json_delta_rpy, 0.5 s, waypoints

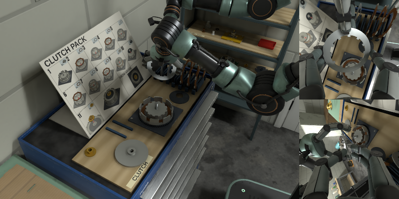R 600 53 197, -16 83 -53, 21 -50 -84, 8, tips 0 -13 144, 12 11 146, -12 12 146. L 587 107 169, 22 -47 -86, -97 -15 -17, 95, tips 0 59 146, 12 -53 146, -12 -52 147. Base. Camera 302 886 757, 29 -69 -67, -92 -40 1

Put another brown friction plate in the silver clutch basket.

{"right": {"position": {"x": -23.0, "y": -66.9, "z": 0.4}, "rotation": {"roll": -2.9, "pitch": -13.8, "yaw": 8.0}, "grip": 0.09, "thumb": {"thumb_x": 0.0, "thumb_y": -2.1, "thumb_z": 1.1}, "index": {"index_x": 0.0, "index_y": 2.0, "index_z": 0.0}, "middle": {"middle_x": 0.0, "middle_y": 2.1, "middle_z": 1.0}}, "left": {"position": {"x": -2.8, "y": 13.2, "z": -9.6}, "rotation": {"roll": 5.0, "pitch": 1.8, "yaw": -2.4}, "grip": 0.63, "thumb": {"thumb_x": 0.0, "thumb_y": -12.5, "thumb_z": 0.8}, "index": {"index_x": 0.0, "index_y": 6.6, "index_z": 0.2}, "middle": {"middle_x": 0.0, "middle_y": 5.1, "middle_z": 0.6}}, "base": {"forward": -0.1, "left": 0.2, "turn_left": 0.0}}
